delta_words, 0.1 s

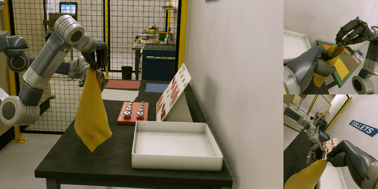R -168 196 1072, 13 91 40, 27 -42 86, 0, tips 14 44 123, 22 50 126, 5 48 126, -12 47 122, -28 49 110. L -203 272 1084, -31 26 -92, -95 0 32, 20, tips 15 -29 124, 24 -64 126, 6 -64 125, -10 -40 66, -21 -39 60. Base. Camera 554, 1 27 96, 100 -2 0

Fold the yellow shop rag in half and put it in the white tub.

R right 0 tipaway 0t507535479i496477488m500488493r500500500l500500500 L open 1t500500501i500500500m500500500l500500500 B500500500
